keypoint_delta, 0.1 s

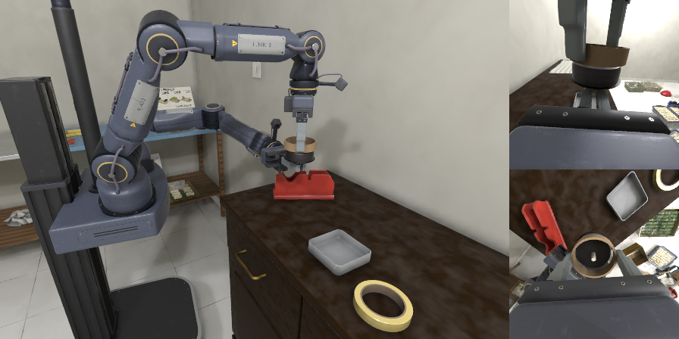R 119 206 689, 0 100 -1, -15 0 -99, 81. L 119 277 690, 43 1 -90, -90 0 -43, 7. Base. Camera 457, 0 38 92, 100 0 0

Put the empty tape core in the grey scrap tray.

R508477489500500494499499503 L500500500506500503494500497 B500500500
